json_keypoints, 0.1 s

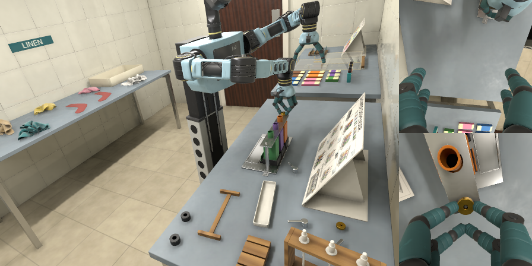R 350 105 150, 0 0 -100, -100 1 0, 17, tips 19 -16 130, 19 17 130, -19 4 126, -19 -6 126. L 378 279 347, 0 0 -100, -93 -36 0, 112, tips 19 66 131, 19 -67 131, -19 -66 131, -19 66 131. Base. Camera 911 -934 686, -68 57 -46, 70 69 -17
{"right": {"points": [350.0, 105.2, 270.2, 368.3, 105.2, 150.2, 330.9, 105.4, 150.3], "thumb": [18.6, -16.4, 129.9], "index": [18.6, 17.2, 130.3], "middle": [-18.6, 4.5, 126.0], "ring": [-18.6, -6.1, 126.4]}, "left": {"points": [378.1, 278.5, 467.4, 316.9, 255.2, 347.2, 439.8, 302.3, 347.6], "thumb": [18.6, 66.2, 131.1], "index": [18.6, -66.6, 130.6], "middle": [-18.6, -65.9, 130.7], "ring": [-18.6, 65.8, 131.0]}, "base": [0.0, 0.0, 0.000]}

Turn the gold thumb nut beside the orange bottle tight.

{"right": {"points": [360.6, 101.8, 270.6, 369.2, 95.6, 150.6, 351.2, 108.3, 150.7], "thumb": [19.1, 1.9, 121.9], "index": [18.6, -10.8, 116.3], "middle": [-18.6, -9.5, 118.0], "ring": [-18.6, 9.0, 118.3]}, "left": {"points": [377.8, 278.1, 467.5, 316.7, 254.9, 347.3, 439.4, 301.9, 347.7], "thumb": [18.6, 66.2, 130.7], "index": [18.6, -66.5, 130.6], "middle": [-18.6, -65.8, 130.8], "ring": [-18.6, 65.1, 131.3]}, "base": [0.0, -0.1, 0.000]}
